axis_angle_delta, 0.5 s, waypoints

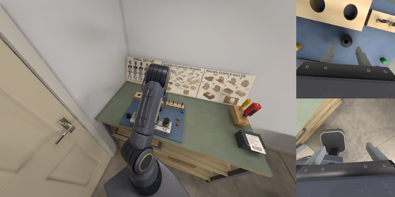R 391 -278 1197, 0 0 -100, 0 -100 0, 110. L 447 472 944, 0 0 -100, 68 -74 0, 55. Base. Head 54 45. Camera 21 66 1597, 42 57 -71, 80 -59 0

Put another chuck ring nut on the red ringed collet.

right position: 0.0 0.0 0.0
left position: 0.3 -0.1 -5.2; rotation: 0.06 -0.07 1.00 3.5
base: 0.0 0.0 0.0
head: -0.1 0.0
